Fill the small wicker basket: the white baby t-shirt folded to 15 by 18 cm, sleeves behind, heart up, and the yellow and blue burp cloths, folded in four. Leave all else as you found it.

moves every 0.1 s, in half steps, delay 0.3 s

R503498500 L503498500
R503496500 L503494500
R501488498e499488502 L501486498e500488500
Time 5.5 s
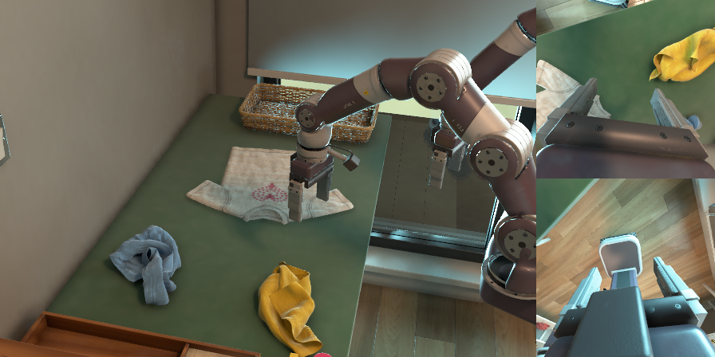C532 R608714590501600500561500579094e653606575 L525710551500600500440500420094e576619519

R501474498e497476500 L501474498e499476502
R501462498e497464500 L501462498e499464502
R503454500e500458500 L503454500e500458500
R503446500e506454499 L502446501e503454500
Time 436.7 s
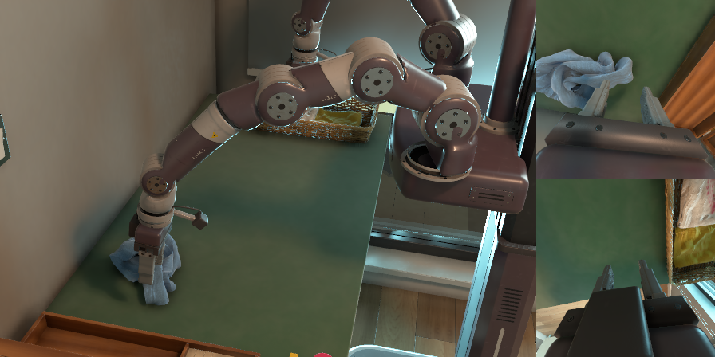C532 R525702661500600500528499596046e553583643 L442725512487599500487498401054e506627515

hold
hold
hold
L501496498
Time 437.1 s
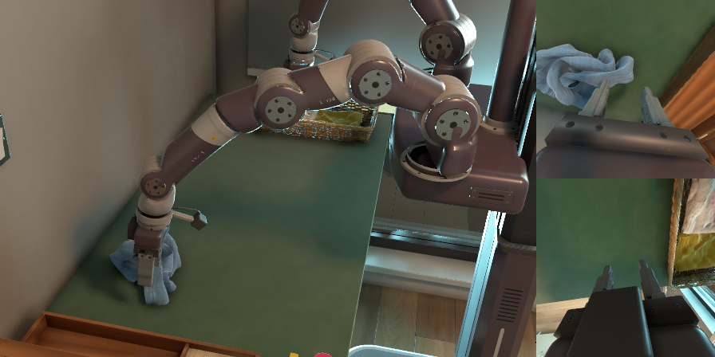C532 R524702660500600501523499597046e552583641 L442726512486599500491499400054e506628514

R502498501
L501498498
hold
R503500500
hold
L500504500
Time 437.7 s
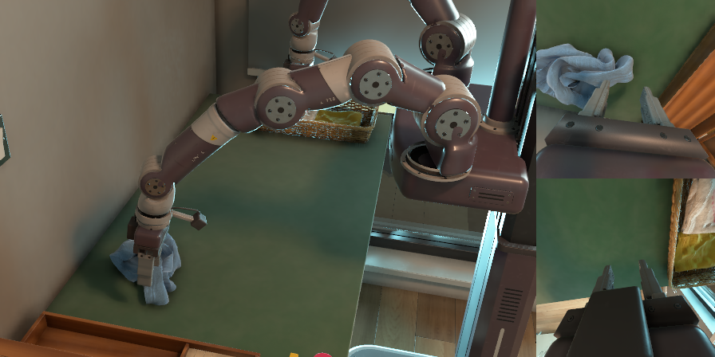C532 R523702660500600500523499597046e552583642 L442725512486599500490499400054e506628514

L497512498500500500496
L495520496
L496526495498500499494
L495526496
L497528498501500498500
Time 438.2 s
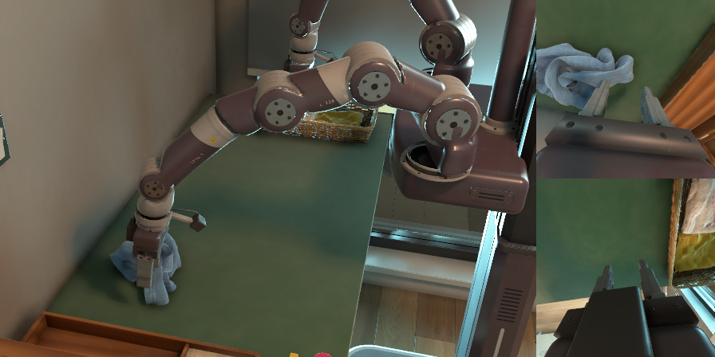C532 R524702660500600500523500597046e552583642 L441726512486599500490499400054e506630514

L500528497
L501528498
L503528500
L502526501
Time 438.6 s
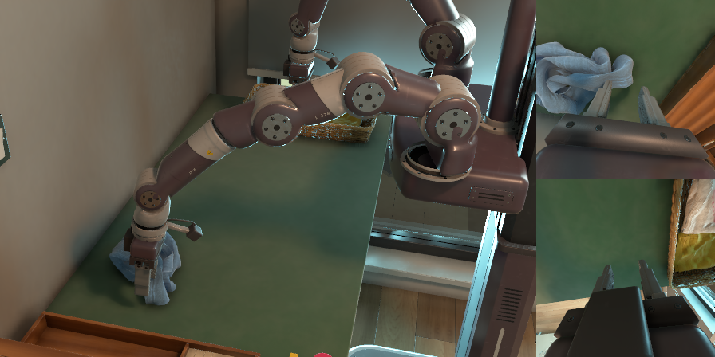C532 R523702660500600500523499597046e552583642 L440733511488599500490498400046e505637514

L503522500
L502516501
L503508500
hold
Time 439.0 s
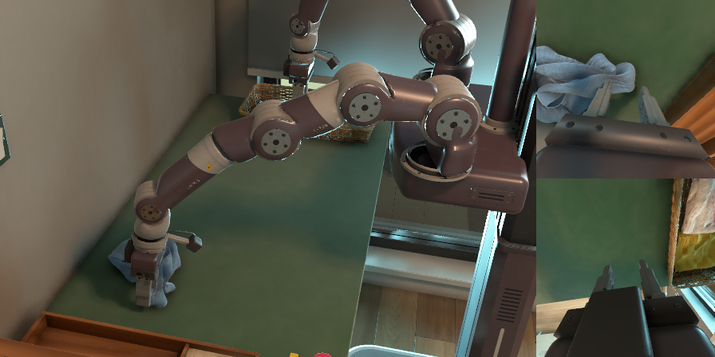C532 R524702660500600500523499597046e552583642 L440739511488599500490499400046e504644514

hold
hold
L503502500
L503506500
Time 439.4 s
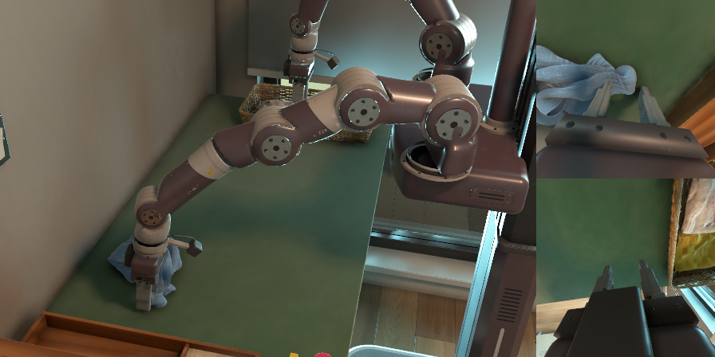C532 R524702660500600500523500597046e552583642 L440742511488599500490499400046e505646514

hold
hold
hold
L503502500
L501506498
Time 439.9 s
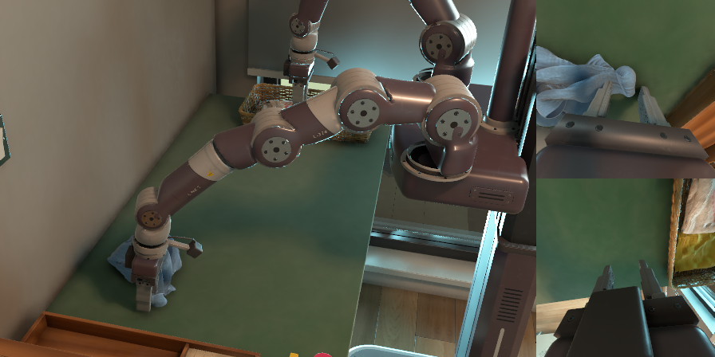C532 R524702660500600500523499597046e552583642 L440742511488599500490499400046e505647514

hold
L503504500
hold
hold
L503504500497500500488
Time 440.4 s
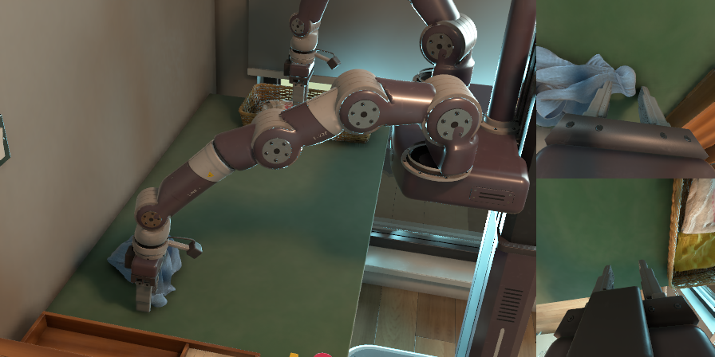C532 R524702660500600500523500597046e552583642 L440742511488599501490499400046e504647514

L503504502497498500476
hold
L503502502500500500490
hold
L503502502499500502493
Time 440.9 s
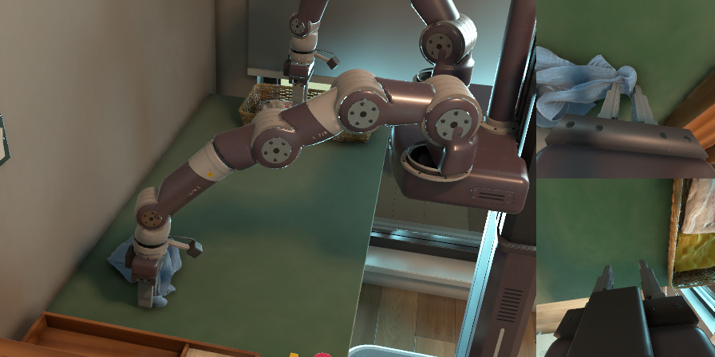C532 R524702660500600500523500597046e552583642 L440743512488599500491499400022e505647514

L505502504497500500493
hold
hold
hold
